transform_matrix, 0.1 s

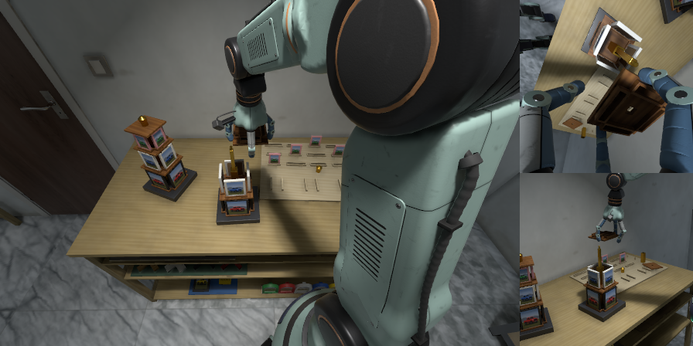R 462 -90 359, 14 -8 -99, 86 -48 16, 94, tips 0 -42 147, 57 23 147, -57 22 147. Base. Head -34 47. Camera 35 166 764, 56 -38 -74, -56 -83 0
matrix: 0.491 0.861 0.136 0.462 0.871 -0.485 -0.078 -0.090 -0.001 0.157 -0.988 0.359; gripper: 0.094; thumb: 0.000 -0.042 0.147; index: 0.057 0.023 0.147; middle: -0.057 0.022 0.147
base: 0.000 0.000 0.000
head: -0.593 0.826

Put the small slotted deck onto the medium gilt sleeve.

matrix: 0.491 0.860 0.137 0.463 0.871 -0.484 -0.078 -0.077 -0.001 0.158 -0.987 0.358; gripper: 0.079; index: 0.030 0.017 0.147; middle: -0.030 0.017 0.147
